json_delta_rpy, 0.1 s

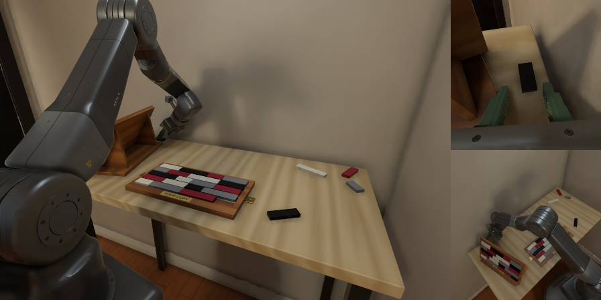R 670 356 36, 6 74 -67, 100 -2 7, 44. Base. Camera -20 -363 342, 80 47 -37, 51 -86 0

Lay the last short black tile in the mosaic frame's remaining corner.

{"arm": {"position": {"x": -0.2, "y": 5.2, "z": -4.0}}}
